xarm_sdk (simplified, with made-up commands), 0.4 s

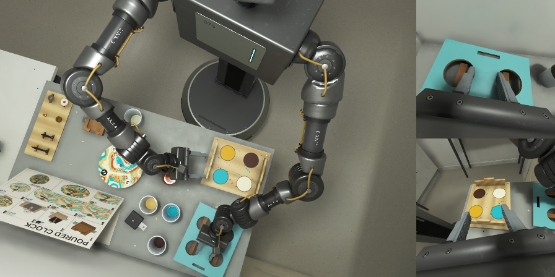R 466 96 176, -37 73 -57, 90 45 0, 64. L 756 262 42, 79 4 -61, 6 -100 0, 45. Base. Camera 514 130 1344, -12 -5 -99, -48 88 1
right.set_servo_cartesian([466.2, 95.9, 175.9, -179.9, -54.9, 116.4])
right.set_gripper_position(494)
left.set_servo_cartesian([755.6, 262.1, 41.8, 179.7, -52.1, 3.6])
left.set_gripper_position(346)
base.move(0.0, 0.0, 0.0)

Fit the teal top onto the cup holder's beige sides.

right.set_servo_cartesian([466.2, 95.9, 175.9, -179.9, -55.0, 116.4])
left.set_servo_cartesian([755.7, 262.5, 63.6, 179.7, -52.3, 3.6])
left.set_gripper_position(276)
base.move(0.1, 0.0, 0.0)
